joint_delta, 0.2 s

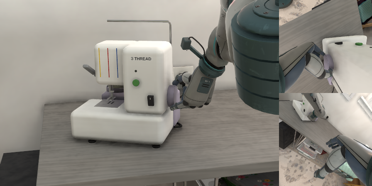R joints 152 5 52 102 -41 -38 47, 469 135 294, 0 0 -100, 78 62 0, 93, tips 15 -10 122, 21 103 119, 4 105 123, -13 105 119, -28 101 98. L joints 110 22 -10 49 -29 -50 -116, 648 606 126, 50 81 -31, 41 9 91, 27, tips 15 -17 122, 16 -82 123, 6 -34 81, -8 -30 74, -17 -31 65. Torso joints 733. Camera -373 117 435, 83 49 -26, 50 -87 -3

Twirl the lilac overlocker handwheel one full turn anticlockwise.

R499501499499500500499500 L498443418556457610638485t502467489i504542490m500501496r500501496l501501496
